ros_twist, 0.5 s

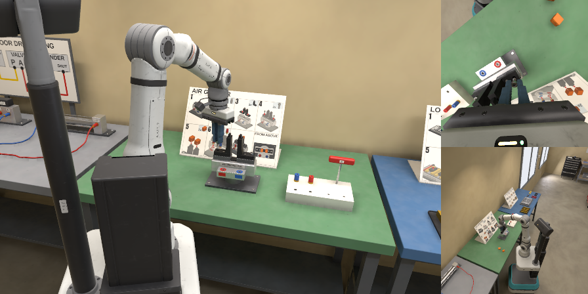R 389 -243 169, 0 0 -100, 75 66 0, 12. Base. Camera -727 -76 678, 89 -14 -43, -15 -99 2

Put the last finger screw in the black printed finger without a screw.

twist: {linear: {x: -0.002, y: -0.001, z: -0.026}, angular: {x: 0.00, y: 0.00, z: 0.00}}
gripper: {position: 0.000}
cmd_vel: {linear: {x: 0.000, y: 0.000}, angular: {z: 0.000}}
